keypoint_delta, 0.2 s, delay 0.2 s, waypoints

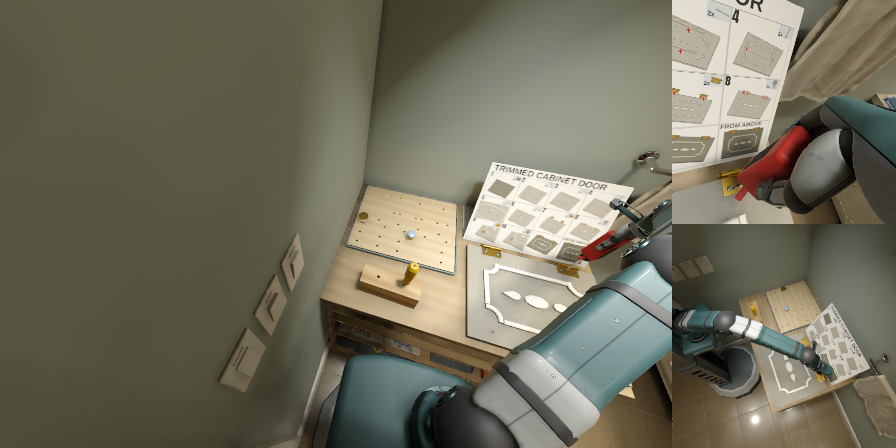R 798 619 419, -14 99 6, 91 11 41, 36, tips 16 20 124, 21 72 125, 4 70 125. Base. Camera 816, 0 78 63, 100 0 0

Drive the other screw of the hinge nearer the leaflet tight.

R500508501511501505483499492t503542483i498474492m501483494 B500500500
